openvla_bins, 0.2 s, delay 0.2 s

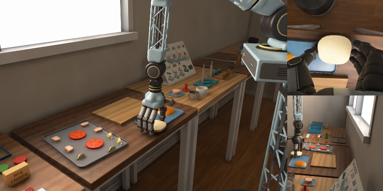R 53 141 1223, 0 93 37, -60 29 -74, 105, tips 0 -65 176, 30 63 178, 0 63 178, -30 63 178. Base. Camera 606, 0 -93 -36

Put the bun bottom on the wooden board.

128 129 128 126 128 129 177 128 128 128 128 128 128 128 128 128 128 128 128 128 128 128
